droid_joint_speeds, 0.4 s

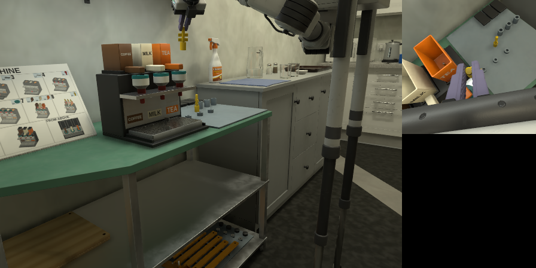R joints -103 97 63 104 58 72 22, 653 282 1188, 62 -35 -70, -48 -88 1, 11. Torso joints 649. Base. Camera -147 1172 1103, 61 -74 -27, -78 -63 -3

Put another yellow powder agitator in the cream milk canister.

[0.05, 0.18, 0.05, -0.44, 0.20, -0.17, -0.29, 1.00, 0.000, 0.000, 0.000, 0.000]
